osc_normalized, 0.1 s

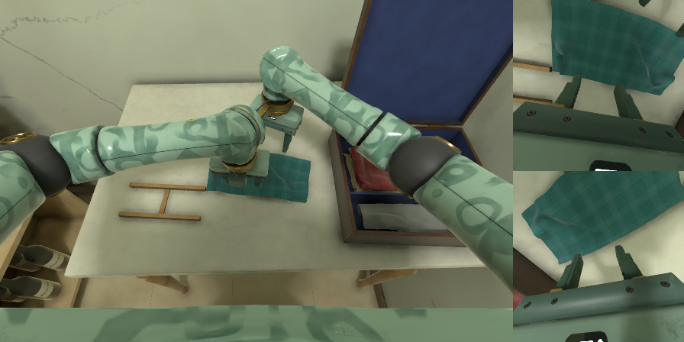R 530 -44 68, -4 0 -100, 43 90 -1, 56. L 422 32 67, 18 0 -98, -11 -99 -2, 56. Base. Head 0 58. Camera 133 0 566, 53 0 -85, 0 -100 0

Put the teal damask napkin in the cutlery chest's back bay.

[0.003, 0.035, -0.023, -0.001, 0.004, 0.091, -0.01, 0.004, -0.033, -0.021, -0.007, -0.020, -0.001, -0.02, 0.000, 0.000, 0.000, 0.000, 0.000]
